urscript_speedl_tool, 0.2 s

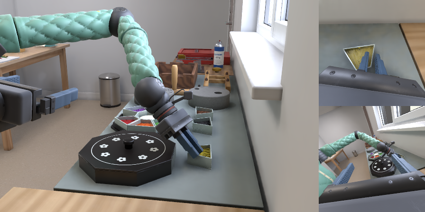R -206 145 560, 31 7 95, 94 12 -31, 110. L 100 394 826, 61 71 -35, -50 0 -87, 18. Camera 437, 0 30 95, 100 0 0

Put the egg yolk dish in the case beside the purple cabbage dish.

speedl(in_tool([0.000, 0.000, 0.000, 0.00, 0.00, 0.00]), a=5) # right
rq_move(0) # right
speedl(in_tool([-0.014, 0.000, 0.014, 0.00, 0.00, 0.00]), a=5) # left
rq_move(212) # left
